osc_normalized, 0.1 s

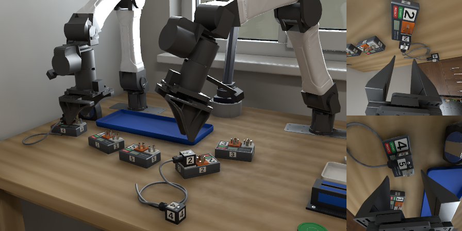R 326 -348 53, 0 0 -100, -100 -4 0, 75. L 448 51 103, 31 -30 -90, 72 70 2, 41. Camera 1159 345 408, -86 -40 -33, -41 91 -2

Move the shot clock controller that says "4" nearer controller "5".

[0.006, 0.000, -0.001, 0.000, -0.005, 0.000, -1.00, 0.000, 0.000, 0.000, 0.000, 0.000, 0.000, -0.10]
